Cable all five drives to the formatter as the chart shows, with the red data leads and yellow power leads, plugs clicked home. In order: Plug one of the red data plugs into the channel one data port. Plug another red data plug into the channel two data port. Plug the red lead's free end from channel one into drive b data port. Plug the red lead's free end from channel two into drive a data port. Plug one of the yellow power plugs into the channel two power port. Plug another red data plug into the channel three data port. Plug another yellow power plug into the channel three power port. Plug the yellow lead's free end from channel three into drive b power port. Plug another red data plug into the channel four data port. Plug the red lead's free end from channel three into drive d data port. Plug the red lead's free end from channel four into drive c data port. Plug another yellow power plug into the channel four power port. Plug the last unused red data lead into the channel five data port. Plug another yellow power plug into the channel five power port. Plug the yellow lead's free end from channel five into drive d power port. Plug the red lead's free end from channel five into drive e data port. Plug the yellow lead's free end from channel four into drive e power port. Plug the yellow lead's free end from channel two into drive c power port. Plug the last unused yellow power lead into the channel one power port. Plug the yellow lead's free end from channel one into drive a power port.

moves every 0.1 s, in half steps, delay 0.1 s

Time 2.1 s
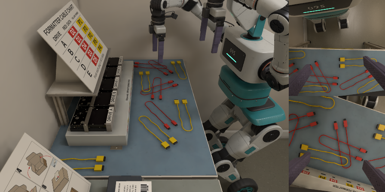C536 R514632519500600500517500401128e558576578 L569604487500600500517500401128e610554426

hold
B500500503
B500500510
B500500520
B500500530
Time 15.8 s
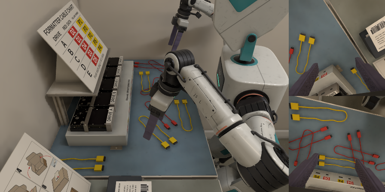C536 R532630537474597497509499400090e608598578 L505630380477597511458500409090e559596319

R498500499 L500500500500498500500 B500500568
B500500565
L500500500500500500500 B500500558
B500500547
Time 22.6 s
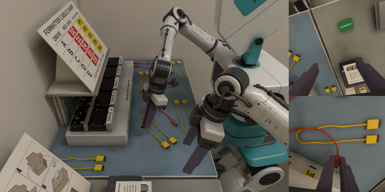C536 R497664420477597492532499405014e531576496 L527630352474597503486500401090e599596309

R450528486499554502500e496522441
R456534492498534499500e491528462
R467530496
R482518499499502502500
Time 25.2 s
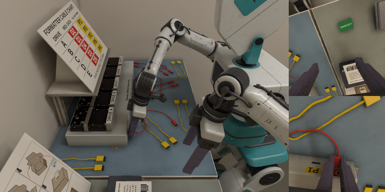C536 R482672417475597499499499400014e528584483 L527630352474597504486500401090e599596309

R506500501
hold
hold
R507500500501500498530
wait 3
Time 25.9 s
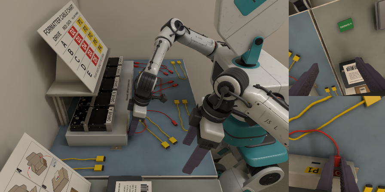C536 R482672417474596499499499400014e528584483 L527630352474597504486500401090e599596309

hold
R502498501
hold
hold
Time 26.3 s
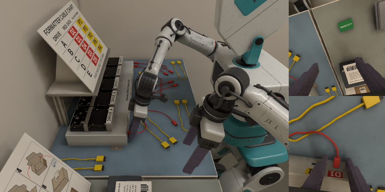C536 R483672417474597500499499400044e528583483 L527630352474597504486500401090e599596309

R506492501
R514476504500498500500
R523466523500486500500e513466536
R531470554500466500500
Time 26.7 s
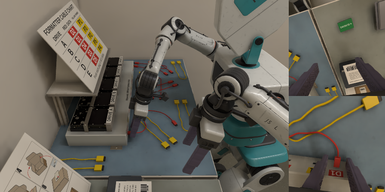C536 R483671418474597500499499400044e528582485 L527630352474597504486500401090e599596309

R532478583500448500500
R532486601500438500500
R532492609501432498479e514504649
R531494610501430498500e524520646
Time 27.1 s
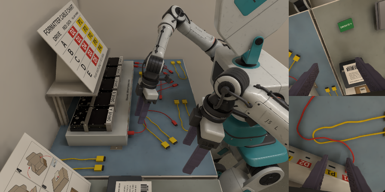C536 R490665431475596492528499404044e531576508 L527630352474597504486500401090e599596308

R529494609503430499500e530536643
R531494610503432499500e538548633
R530496612503432499500e547552622
R530496612503430499500e552558607
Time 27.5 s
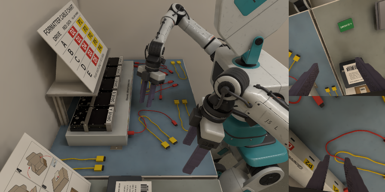C536 R498663457483596479576500435025e538583539 L527630352474597504486500401090e599596308

R531496608503432499500e555556590
R527496601503438499500e554552573
R522496586503448499500e543542552
R517498564501460498500e530530532
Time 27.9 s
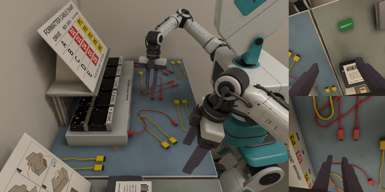C536 R504662478493596474597500474023e550595560 L527630352474597504486500401090e599596308

R511500540501476498500
R504500516503490499500
hold
hold
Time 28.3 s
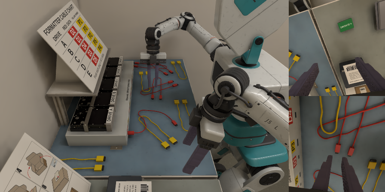C536 R507661490500596473600500500023e555600565 L527630352474597504486500401090e599596308

hold
R500518500503502499500
R500538500503504499500
R502558501505506499500
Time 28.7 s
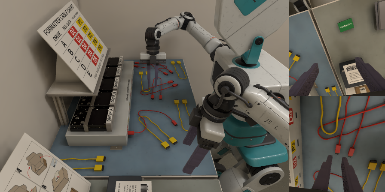C536 R507662490500597475600500500023e554600565 L527630352474597504486500401090e599596309

R502568501505506499500
R500558500e492508498
R500542500502502501500
R500522500
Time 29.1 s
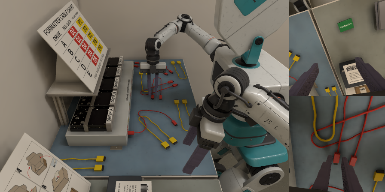C536 R507675490500597478600499496023e552602564 L527630352474597504486500401090e599596309

hold
hold
R499498502500500500477
hold
hold
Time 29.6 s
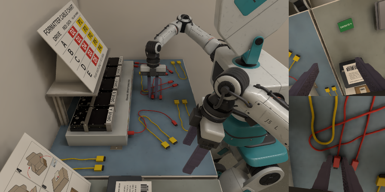C536 R507678490499598478600500496023e552603564 L527630352474597504486500401090e599596309

hold
hold
hold
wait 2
R501482498
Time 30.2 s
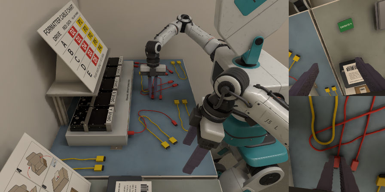C536 R507678490499598478600500496014e552603564 L527630352474597504486500401090e599596309

R500460496500504500500
R493442481500520500500
R487440464498538499500
R482460445497556501500e479454466
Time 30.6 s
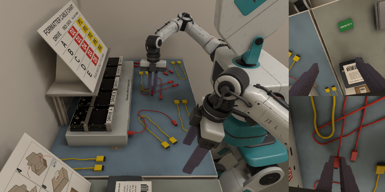C536 R506669487497598478599500485014e552600564 L527630352474597504486500401090e599596309

R478484433497570501500
R477496430497574501500
R475500429497574501500
R475500429497576501500e461446418
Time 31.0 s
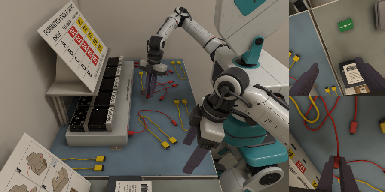C536 R502665475487597481583500444014e545590554 L527630352474597503486500401090e599596309

R476500427496576502500e466444406
R477498430498576503500e468450399
R476500432499574502500e471462393
R466514437499566502500e472480396
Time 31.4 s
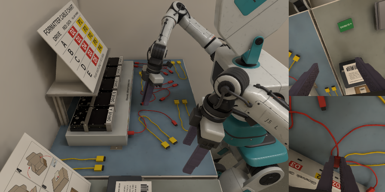C536 R496665459477597491540501408014e537579533 L527630352474597503486500401090e599596309

R458530449498554503500e471498410
R461534472496532502500e477510446
R469530490497512501500
R481518500
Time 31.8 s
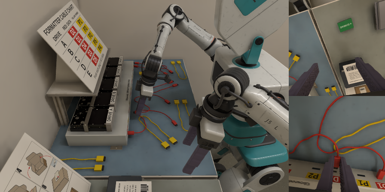C536 R489670448474597500501500400014e531577514 L527630352474597504486500401090e599596309

hold
hold
hold
R495500501500502500500
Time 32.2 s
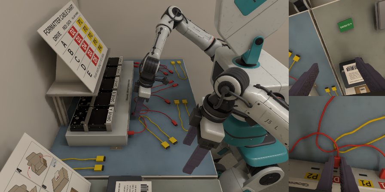C536 R486672448474597500500500400014e529579513 L527630352474597504486500401090e599596309

R488500500
R487502499
R486500501
R483500501
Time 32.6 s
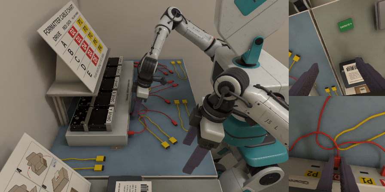C536 R484672448474597500499500400014e529580513 L527630352474597504486500401090e599596308

R478500501
R476500502
R472500499
R474500501
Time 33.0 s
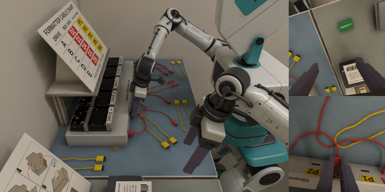C536 R483672448476597500500500400014e528581513 L528630352474597504486500401090e599596309

R481500500499500506500
R490500501
R497500501
R503500499
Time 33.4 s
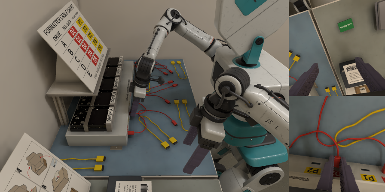C536 R482672448475597500500500400014e528581513 L527630352474597504486500401090e599596308

R507500500
hold
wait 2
R507500500501500498530
hold
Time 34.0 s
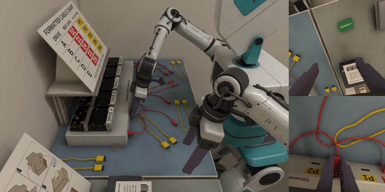C536 R482673448473596499499499400014e528581513 L527630352474597504486500401090e599596308

hold
hold
hold
hold
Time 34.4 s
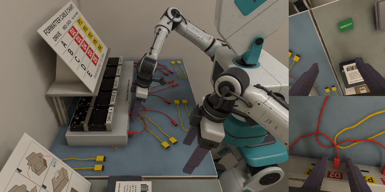C536 R483673448474596500499500400044e528580513 L527630352474597504486500401090e599596309

R504490500
R514476499500498500500
R530468497500484500500e517480518
R546470493500460500500e519484530
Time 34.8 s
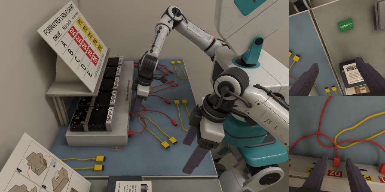C536 R485669448474596499502500400044e529579514 L527630352474597504486500401090e599596309

R556476489500440500500e515494544
R558486489500430500500e509506547
R557492488501428498479e503514544
R557496488501426498500e502520539
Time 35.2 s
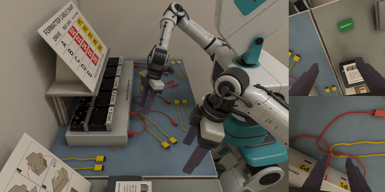C536 R495665446475596489539500408044e533577522 L527630352474597504486500401090e599596308

R557494488501426498500e500522535
R557494488500426500500e498524529
R557494488500426500500e495524523
R557494488501426498500e492524516
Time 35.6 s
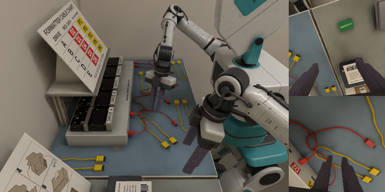C536 R508663444485596478582500443023e533582530 L527630352474597504486500401090e599596309

R557494488501426498500e489524510
R558494486500424500500e487522502
R557494488500428500500e487520494
R551496489500432500500e486516489
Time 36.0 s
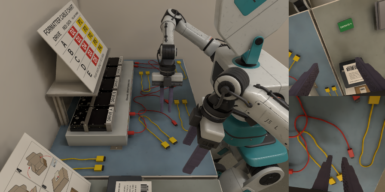C536 R522662440500597474600500503023e531587532 L527630352474597504486500401090e599596309

R543496491500442500500
R532496494500458500500
R519498495501476498500
R508500498501490498500
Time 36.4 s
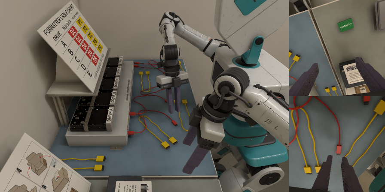C536 R530661439510597476592500540023e528590530 L527630352474597504486500401090e599596308

hold
hold
hold
R500518500
R500538500500498500500
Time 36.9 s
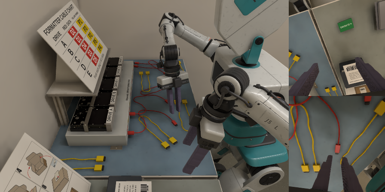C536 R531661438511597477591500542023e528590529 L527630352474597504486500401090e599596308

R500556500e490520497
R500566500500498500500e490522494
R500558500
R500542500
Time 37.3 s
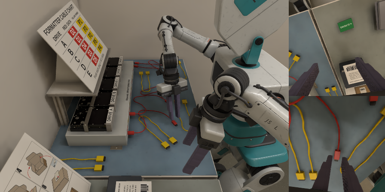C536 R531672438512597477590499543023e525595528 L527630352474597504486500401090e599596309

R500522500499500502500
hold
hold
R500498500500500500477
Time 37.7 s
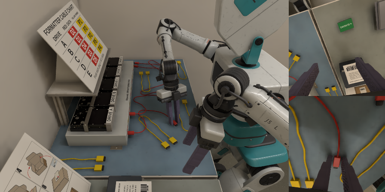C536 R531678438511597477590500544023e524597528 L527630352474597504486500401090e599596309

R500500500
hold
hold
hold
hold
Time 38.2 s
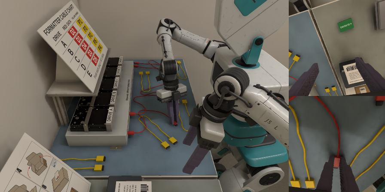C536 R531678438511597477590500544014e524597528 L527630352474597504486500401090e599596309

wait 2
R500480500
R497460501500504500500
R484440504500518500500
R468432506500536500500e523460516
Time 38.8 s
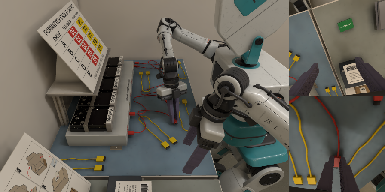C536 R531674439511597477590500543014e525596528 L527630352474597504486500401090e599596309

R453446509500554500500e526460516
R443468510500568500500e522468511
R437480511501574498500e516474508
R436482513500574500500e516472500
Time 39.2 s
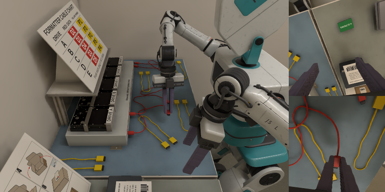C536 R521662440501597474600500506014e530588532 L527630352474597504486500401090e599596309

R436482513500574500500e515470495
R438482514500576500500e513470487
R436482513502576501500e511470478
R436482513502574501500e508470472
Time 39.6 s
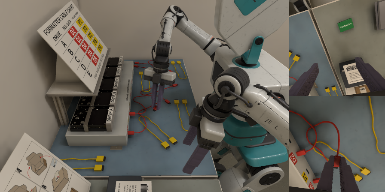C536 R507658443488597477587499451014e533582531 L527630352474597504486500401090e599596308

R437482511500574500500e506470466
R437482511499574502500
R436484513501574503500
R433484513502572501500
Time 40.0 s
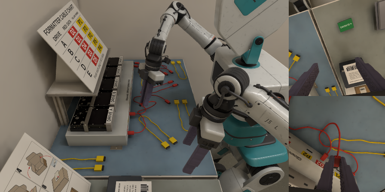C536 R494655446478597487547499412014e534576524 L527630352474597504486500401090e599596309

R425496511500560500500e489496449
R419512507500544500500e482510452
R432518503499524502500
R455518501
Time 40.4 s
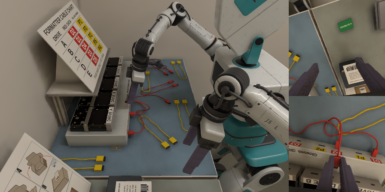C536 R477654448475597499504500400014e532576513 L527630352474597503486500401090e599596309

R477510500
hold
R500500500500500500500
hold
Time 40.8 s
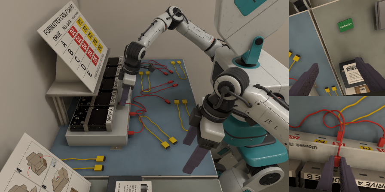C536 R471656448474597500500500400014e529578511 L527630352474597504486500401090e599596309

R500500500
R494500499
R489500498499502502500
R486500501
R485500502
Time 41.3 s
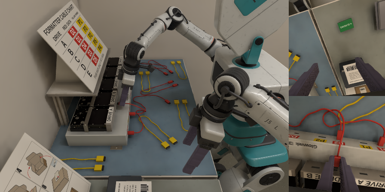C536 R470656448474597500499500400014e529579510 L527630352474597504486500401090e599596309

R484500500
R479500499
R477500500
R472500499
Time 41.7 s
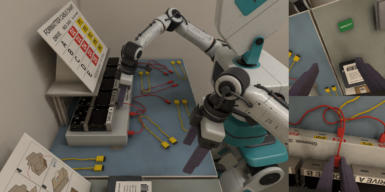C536 R468656448475597500499500400014e528580509 L528630352474597504486500401090e599596309

R474500501
R483500501
R490500501
R497500501
